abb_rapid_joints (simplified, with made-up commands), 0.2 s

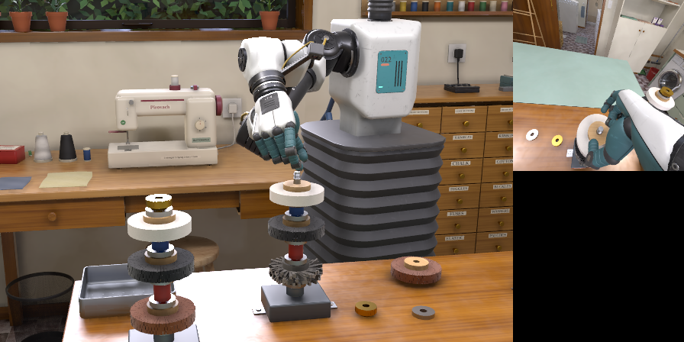R joints 46 42 89 41 -90 36, 583 -463 268, 19 36 -91, 88 -48 0, 33, tips 15 13 110, 15 80 110, 7 43 74, -10 40 66, -21 39 60. Torso joints 358. Base. Camera 1610 -899 551, -92 31 -25, 32 95 0
MoveAbsJ [45.9,41.9,88.6,41.3,-90.1,35.7], v10, fine, tool0;
g_MoveTo 33.5;
Set_thumb [15.4,13.2,109.5];
Set_index [15.2,80.1,110.4];
Set_middle [6.6,43.2,74.0];
Set_ring [-9.9,40.0,66.0];
Set_little [-21.0,38.8,59.7];
Set_torso [357.6];
Set_base [0.0,0.0,0.0];

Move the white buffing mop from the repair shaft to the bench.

MoveAbsJ [41.3,43.2,88.9,42.6,-85.6,35.9], v150, fine, tool0;
g_MoveTo 33.7;
Set_thumb [15.5,12.8,109.1];
Set_index [14.8,80.1,110.4];
Set_middle [6.6,43.1,74.0];
Set_little [-20.7,38.7,59.8];
Set_base [0.1,-0.1,0.0];
